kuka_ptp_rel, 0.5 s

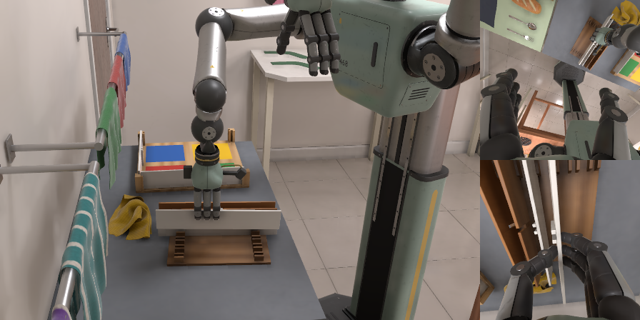R joints 91 8 -113 80 -67 5 96, 547 -21 102, 1 1 -100, 40 92 1, 0, tips 0 -10 144, 23 7 146, 0 7 146, -23 7 146. L joints 164 25 -134 104 -77 61 -121, 444 197 552, 0 0 -100, 0 -100 0, 126, tips 0 76 145, 23 -74 147, 0 -74 147, -23 -74 147. Torso joints 806. Base. Camera 993 1001 800, -42 -79 -44, -89 45 3

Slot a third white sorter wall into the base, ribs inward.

R: PTP_REL {A1 6.36, A2 8.14, A3 -0.17, A4 10.70, A5 -0.68, A6 2.73, A7 -10.54}
R: GRIP(0.3)
L: PTP_REL {A1 0.02, A2 -0.16, A3 -0.08, A4 -0.21, A5 -0.07, A6 0.13, A7 -0.19}
SET_torso({t1 -0.9})
